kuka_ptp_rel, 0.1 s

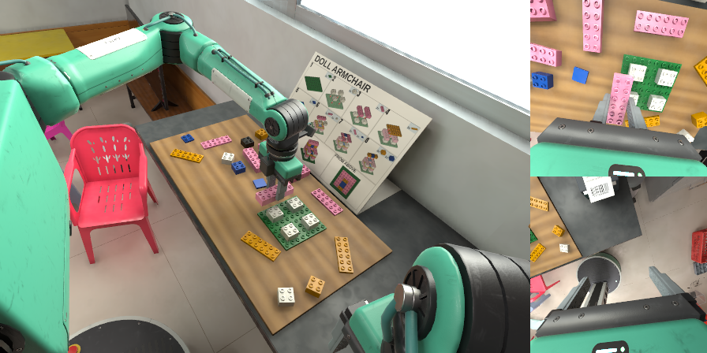R joints 114 69 -91 122 -71 104 -125, 443 -334 268, 0 0 -100, 0 -100 0, 110. L joints 95 34 -100 104 92 -82 78, 567 127 81, 0 1 -100, 16 -99 -1, 31. Torso joints 607. Base. Camera 288 -346 642, 34 64 -69, 92 -39 8

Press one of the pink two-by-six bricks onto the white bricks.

R: PTP_REL {A1 0.05, A2 -0.01, A3 0.03, A4 -0.02, A5 0.05, A6 0.05, A7 0.01}
L: PTP_REL {A1 -0.09, A2 -1.33, A3 -0.40, A4 -1.49, A5 0.07, A6 0.48, A7 0.12}
L: GRIP(0.0)
